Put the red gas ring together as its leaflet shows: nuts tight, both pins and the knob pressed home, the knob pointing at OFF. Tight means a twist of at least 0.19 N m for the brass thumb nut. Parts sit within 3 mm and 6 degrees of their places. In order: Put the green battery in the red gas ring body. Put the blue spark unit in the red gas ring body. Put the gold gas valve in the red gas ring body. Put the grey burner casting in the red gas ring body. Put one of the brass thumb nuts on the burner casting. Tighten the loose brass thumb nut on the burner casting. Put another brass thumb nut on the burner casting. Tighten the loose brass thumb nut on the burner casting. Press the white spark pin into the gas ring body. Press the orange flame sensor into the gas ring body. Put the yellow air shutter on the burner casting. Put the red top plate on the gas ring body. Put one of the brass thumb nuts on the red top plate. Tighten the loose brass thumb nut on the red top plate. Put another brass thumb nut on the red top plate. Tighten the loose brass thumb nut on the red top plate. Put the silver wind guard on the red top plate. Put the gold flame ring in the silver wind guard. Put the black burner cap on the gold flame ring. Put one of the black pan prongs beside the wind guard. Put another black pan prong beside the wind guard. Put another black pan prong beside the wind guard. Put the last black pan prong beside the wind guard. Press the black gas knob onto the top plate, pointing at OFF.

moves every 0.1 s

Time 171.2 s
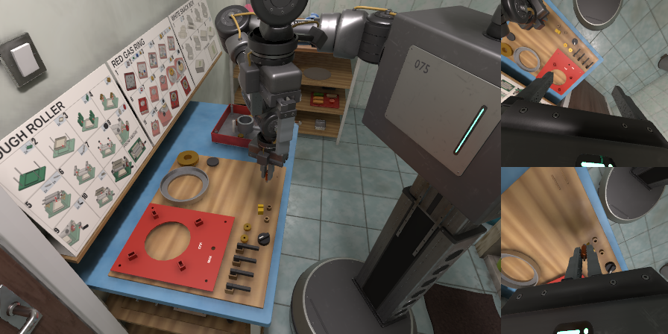C543 R515665412500600500589500454010e491570461 L510577353500600500534500406110e563494313

hold
R500500502
R498500509500501500500
R496500518500504500500
R492500530500508500500
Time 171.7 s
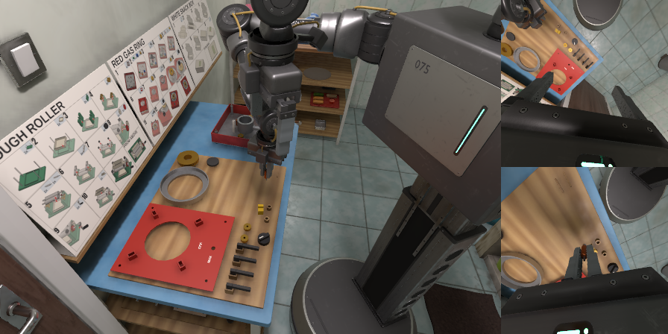C543 R514665415500600500588500452010e492570465 L510577352500600500534500406110e563494313

R489500541500511500500
R488500549500515500500
R487500554500518500500
R487499553500520500500e538495553
R487499553501522500500e538494547
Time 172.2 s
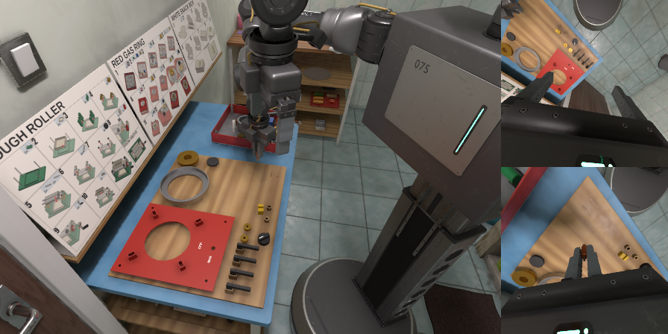C543 R507665441500600500570499429010e508568495 L510577353500600500534500406110e563494313

R487500553501524500500e540497543
R486500553501525501500e540499538
R486500553500525501500e539499532
R487500553500525500500
R487500554500526500500
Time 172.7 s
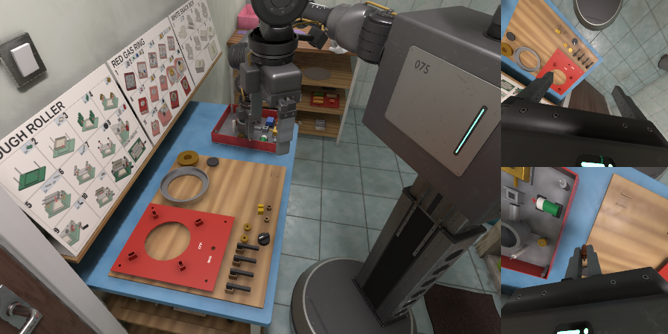C543 R499665469500600499532499405010e529568514 L510577353500600500534500406110e563494313

R487500553501526500500
R487499552501525500500
R486499552501524500500
R486500553501523501500
R486501552501521501500
